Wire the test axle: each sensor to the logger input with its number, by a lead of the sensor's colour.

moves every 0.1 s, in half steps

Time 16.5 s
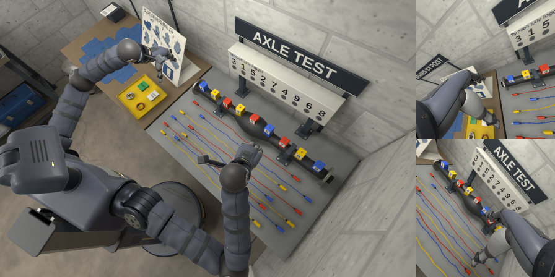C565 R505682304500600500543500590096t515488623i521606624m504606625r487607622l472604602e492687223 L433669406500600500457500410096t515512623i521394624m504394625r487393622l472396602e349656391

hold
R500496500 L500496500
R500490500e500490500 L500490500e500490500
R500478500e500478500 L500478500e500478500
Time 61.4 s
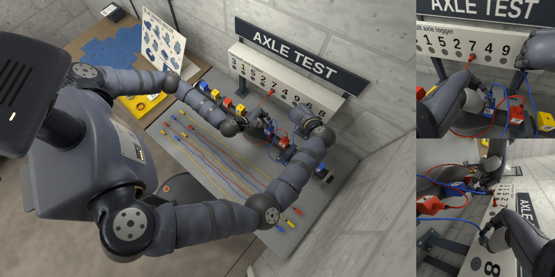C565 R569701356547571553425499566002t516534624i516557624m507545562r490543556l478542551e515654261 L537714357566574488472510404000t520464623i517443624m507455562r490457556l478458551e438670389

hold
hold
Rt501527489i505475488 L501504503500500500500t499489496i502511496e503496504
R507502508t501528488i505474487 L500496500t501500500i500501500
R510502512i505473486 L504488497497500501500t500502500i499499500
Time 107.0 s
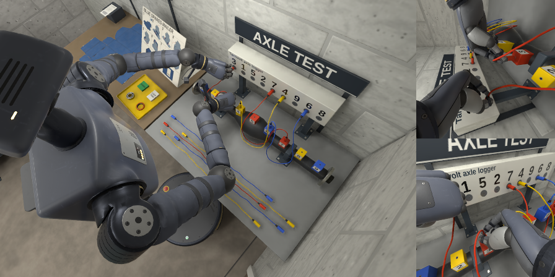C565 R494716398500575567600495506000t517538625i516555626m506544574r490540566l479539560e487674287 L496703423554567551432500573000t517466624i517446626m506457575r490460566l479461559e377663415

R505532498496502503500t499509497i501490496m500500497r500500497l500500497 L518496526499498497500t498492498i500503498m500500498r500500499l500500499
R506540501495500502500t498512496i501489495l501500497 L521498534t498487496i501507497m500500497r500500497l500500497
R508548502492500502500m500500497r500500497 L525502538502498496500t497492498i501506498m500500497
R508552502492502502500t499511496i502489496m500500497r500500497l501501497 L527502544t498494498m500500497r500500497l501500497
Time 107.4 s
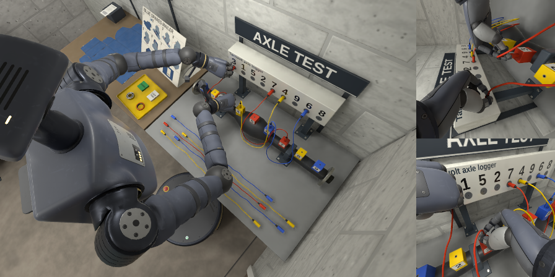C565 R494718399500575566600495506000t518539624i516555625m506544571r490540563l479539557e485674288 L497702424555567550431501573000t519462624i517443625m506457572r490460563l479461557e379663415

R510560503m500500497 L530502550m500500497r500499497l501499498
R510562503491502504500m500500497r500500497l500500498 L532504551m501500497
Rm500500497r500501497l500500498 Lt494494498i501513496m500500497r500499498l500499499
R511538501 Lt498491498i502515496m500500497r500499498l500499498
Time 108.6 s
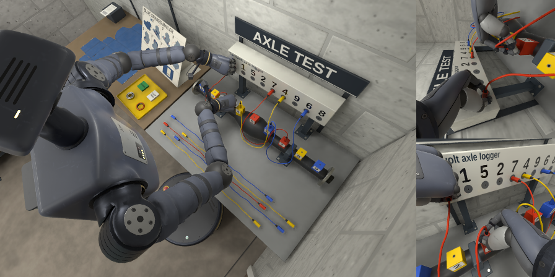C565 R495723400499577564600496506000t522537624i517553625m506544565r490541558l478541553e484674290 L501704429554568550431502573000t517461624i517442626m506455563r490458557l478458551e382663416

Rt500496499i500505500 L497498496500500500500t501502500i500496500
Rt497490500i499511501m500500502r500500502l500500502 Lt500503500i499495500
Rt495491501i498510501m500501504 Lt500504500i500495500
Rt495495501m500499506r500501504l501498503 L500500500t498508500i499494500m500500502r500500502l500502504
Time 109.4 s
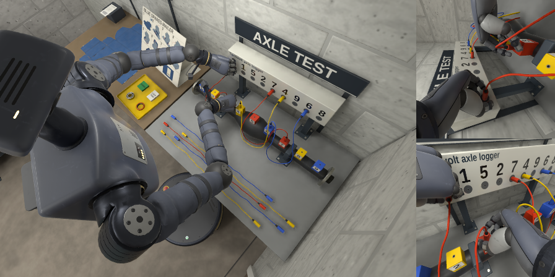C565 R495723400499577564600496506012t515528624i515565626m507543573r490541564l479539558e484674290 L501704429554567550431501573011t516471624i515434625m506457571r490460564l479462557e381663416

L500500500m500500502r500500502
Rr500500502 L500498500r500500502l500500501
Rl500501501 L491484491m500500502l500500501
R501496498 L481468481500498500500m500500502l500500501
R498482490 L469448472500494500500
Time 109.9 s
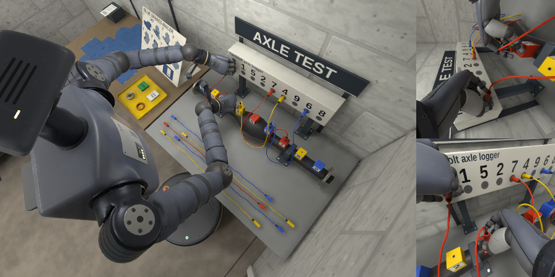C565 R495723400499577564600496506012t515528624i515565626m507543574r490541566l479539560e484674290 L499700427554567550431502572011t516472624i515434625m507457573r490460566l479462559e379662417

R499462481498500499500 L463436462500490500500l500499501
R497438480496498498500e538478489 L450434449503484504500
R495424479493496496500e549460497 L442446439504478509500e466514479
R499424463483492493500 L436472438505470512500
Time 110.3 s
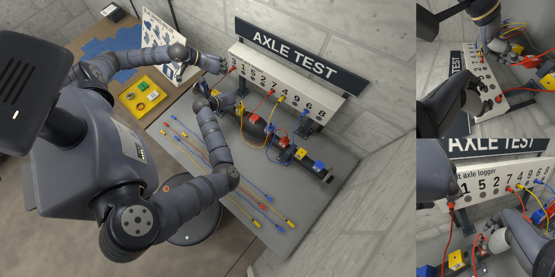C565 R494711396500578562600495507012t515528624i515565626m507543574r490541566l479539560e491670288 L489688417547568557424498565011t516472624i515434625m507457574r490460566l479461560e371661415

R504436441476490489500 L435500440506466514500
R510466422471488487500 L437518444507464517500
R515496408467486485500 L439526445506464519500
R518514403467486485500 L441530446506464519500
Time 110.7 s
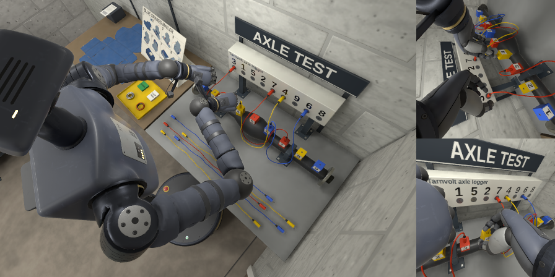C565 R496703380503589545598488517012t515528624i515565626m507543574r490541566l479539560e501665280 L474690406523569568411487543011t516472624i515434625m507457574r490460566l479461560e369671406

R518520403467486485500 L441532446506466519500
R518522403467486485500e536482445 L441532446508466520500
R517522405467486485500e535478448 L440534447508466520500
R517522405466486484500e530478448 L438538451507464517500
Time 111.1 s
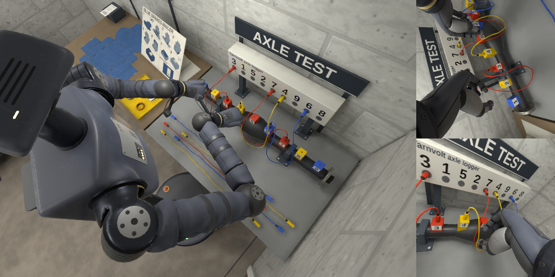C565 R500708359510597524594483530012t515528624i515565626m507543574r490541566l479539560e508662268 L460696395496567574405474519011t516472624i515434625m507457574r490460566l479461560e372682395

R518522403465486486500e524480447 L437544457507464513500
R520524404466486487500e522480446 L437550469505462507500
R520528407467486485500e518482449 L437558482506462501500
R526532409467486485500e517482450 L438562496506464494500
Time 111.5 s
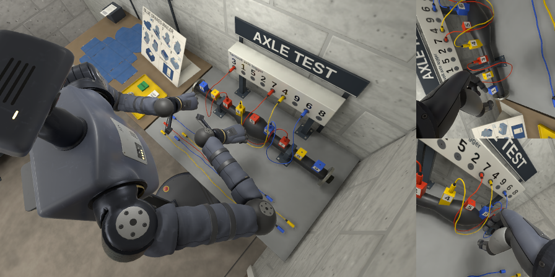C565 R504713338519598502588482544012t515528624i515565626m507543574r490541566l479539560e513658256 L446706388473563572405469491011t516472624i515434625m507457574r490460566l479461560e367686383

R533534413467486485500e514480453 L443566508507464488500
R537540418467486485500e512482456 L445566518508464486500
R540544421467486485500e509484462 L447566519508466484500
R544548422467486485500e505486464 L448566520507468483500
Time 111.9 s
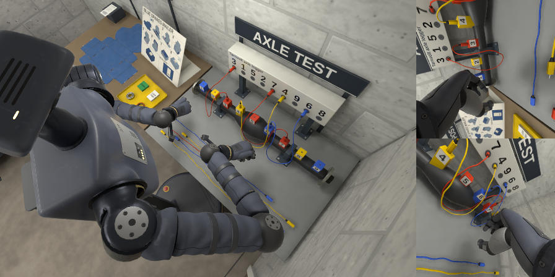C565 R512721319531593481581484557012t515528624i515565626m507543574r490541566l479539560e515654247 L433720391461563567408480465011t516472624i515434625m507457574r490460566l479461560e355684377

R546548423467486485500e504488468 L448566520507466483500
R546550423467486485500e502490471 L447568519507466483500
R544548422467488485500e500494475 L448570517507466483500
R543548423469486486500e499496477 L453570516506470485500
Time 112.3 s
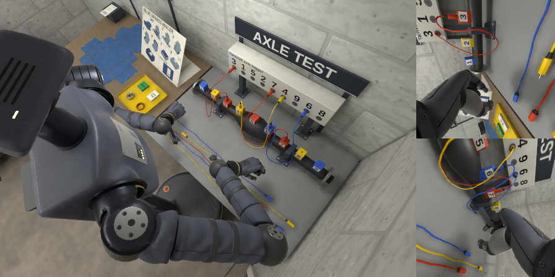C565 R523731301544582464573491568012t515528624i515565626m507543574r490541566l479539560e516652240 L422734395453565559418493443011t516472624i515434625m507457574r490460566l479461560e348682372

R542552425469486486500e497500480 L461568513505476487500
R540554433473488488500e495508488 L476558510502486492500
R532554445478492490500e488518489 L491546504502494496500
R518550466486494492500e485526494 L499526502501498498500
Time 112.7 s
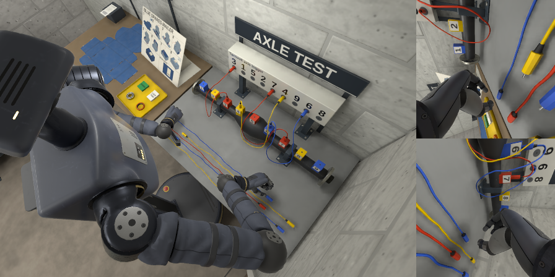C565 R531742287555569453566499575012t515528624i515565626m507543574r490541566l479539560e514654237 L416747397450567555425500433011t516472624i515434625m507457574r490460566l479461560e348683368

R508542484
R500524496
R500506500500500500500
R499500502
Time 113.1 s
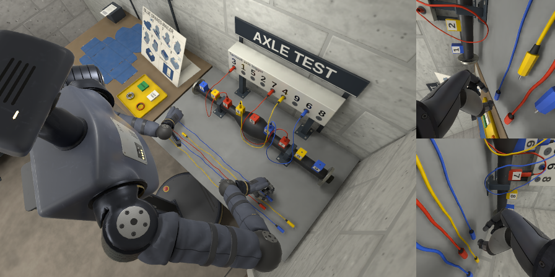C565 R532747284557567452565500576012t515528624i515565626m507543574r490541566l479539560e512657237 L416748397450567555426500433011t516472624i515434625m507457574r490460566l479461560e348684368

hold
hold
Re489512483
R499500502e476526464
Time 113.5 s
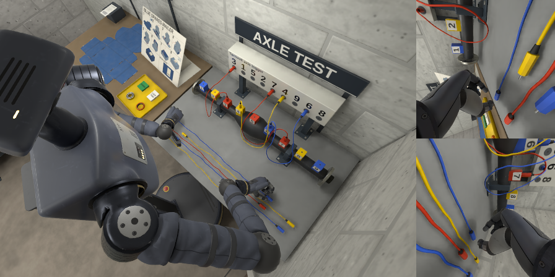C565 R532748285556567451565500576012t515528624i515565626m507543574r490541566l479539560e512658236 L416748397450567555426500433011t516472624i515434625m507457574r490460566l479461560e348684368

Re468532458
Re465532459
Re463532460
Re461532463
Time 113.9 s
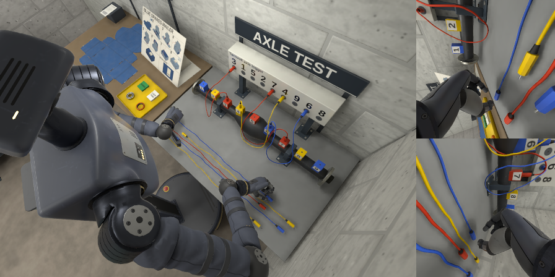C565 R532748285556567451565500576012t515528624i515565626m507543574r490541566l479539560e504665227 L416748397450567555426500433011t516472624i515434625m507457574r490460566l479461560e348684368

Re461530468
Re459530471
Re457530475
Re456530476
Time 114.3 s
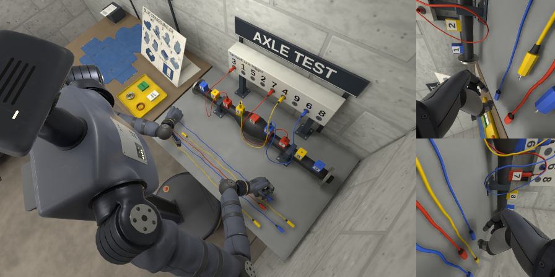C565 R532748285556567451565500576012t515528624i515565626m507543574r490541566l479539560e496672221 L416748397450567555426500433011t516472624i515434625m507457574r490460566l479461560e348684368

Re454530480
R500500500e465522486
hold
R500500500
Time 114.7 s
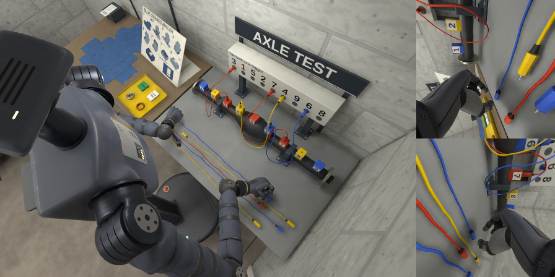C565 R532748285557567451565500576012t515528624i515565626m507543574r490541566l479539560e489676218 L416748397450567555426500433011t516472624i515434625m507457574r490460566l479461560e348684368

hold
hold
R501518498t500502500i500498500 L501518503500498500500t499497500i500503500
R500538496502498501500t500506499i500494499l500500499 L502534505500496500500
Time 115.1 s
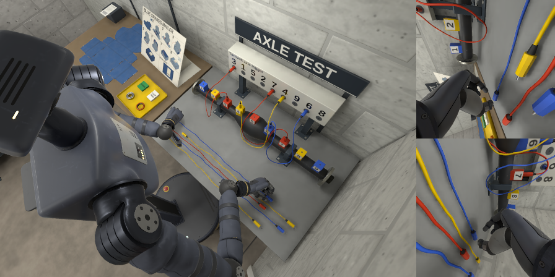C565 R533750284557567452565500576010t515529624i516564626m507543574r490541566l479539560e489676219 L416751397450567555426500432009t515470624i515435625m507457574r490460566l479461560e349684367

R499544497t500503500i500496500l501500500 L503538504t500497500i500504500
R501536498500498500500t500505499i500494499 L502532501500498500500t500499500i500501500
R500520500t501511497i502488496m500500497r500500497l500500498 L500520500t501493498i501507498m500500498r500500499l500500499
Rt502519494i503482493l500500497 Lt500499500i500502500m500499500r499500500l501500500
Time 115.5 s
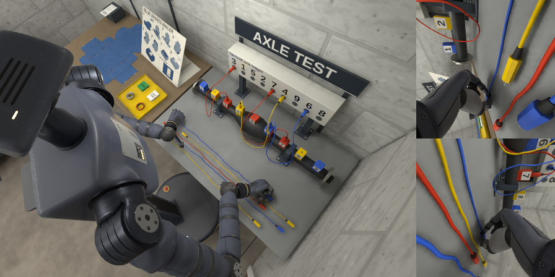C565 R533755284558567453564499577002t515534623i516559625m507543572r491541564l479539558e487678221 L416756398449567554427500431004t515466623i515438625m507457573r490460565l479461559e352686366

Rt500499501i499503501m500500501r500500501l500500501 Lt501493498i501508498m500500499r500500499l500500499
Rt500499501i500499500l500500502 Lt502487496i503515495m500500497r500500497l500500497
Rt501507498i501492497m499500500r499500500l500500501 Lt502484494i503518493l501500497
Rt503516494i503485494m500500497r499500497l500500497 Lt501486495i503519493m500500497r500500497
